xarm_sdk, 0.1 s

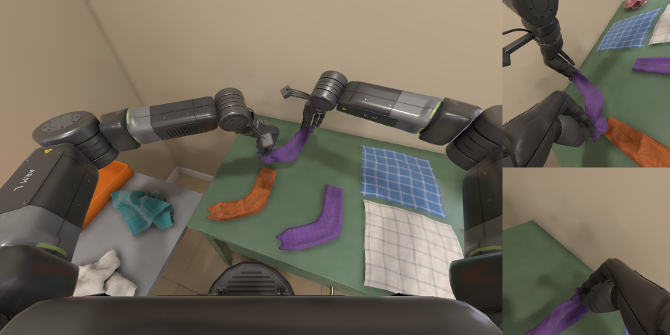R 591 -201 986, 0 0 -100, 97 -25 0, 0, tips 14 39 125, 20 52 126, 3 50 125, -13 47 122, -28 49 109. L 462 -49 987, 0 0 -100, -62 78 0, 0, tips 15 -37 125, 20 -51 126, 3 -50 125, -13 -47 121, -27 -49 109. Base. Head 0 52. Camera 76 -1 1414, 60 0 -80, 0 -100 0
right.set_servo_cartesian([590.8, -201.2, 986.2, -179.9, -0.2, 75.6])
right.set_gripper_position(0)
right.move_thumb(14.1, 38.9, 124.8)
right.move_index(19.5, 51.7, 125.9)
right.move_middle(3.5, 49.6, 125.0)
right.move_ring(-13.0, 46.7, 122.0)
right.move_little(-27.8, 48.9, 109.2)
left.set_servo_cartesian([462.1, -48.9, 987.0, -179.9, 0.1, -141.5])
left.set_gripper_position(0)
left.move_thumb(14.9, -37.4, 124.9)
left.move_index(19.8, -51.0, 125.8)
left.move_middle(3.4, -50.1, 124.5)
left.move_ring(-12.7, -47.0, 121.2)
left.move_little(-27.0, -49.2, 108.7)
base.move(0.0, 0.0, 0.0)
head.move(0.0, 51.9)

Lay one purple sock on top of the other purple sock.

right.set_servo_cartesian([551.7, -214.9, 987.0, -179.5, -0.1, 75.6])
right.move_thumb(19.0, 71.4, 109.3)
right.move_index(19.5, 32.7, 118.0)
right.move_middle(4.6, 41.5, 120.7)
right.move_little(-27.7, 48.8, 109.2)
left.set_servo_cartesian([423.0, -61.7, 988.0, -180.0, -0.1, -141.6])
left.move_thumb(18.5, -69.3, 109.1)
left.move_index(19.4, -32.2, 117.5)
left.move_middle(4.8, -42.7, 120.5)
left.move_ring(-12.7, -46.9, 121.2)
left.move_little(-27.0, -49.1, 108.7)
base.move(-0.1, 0.0, 0.0)
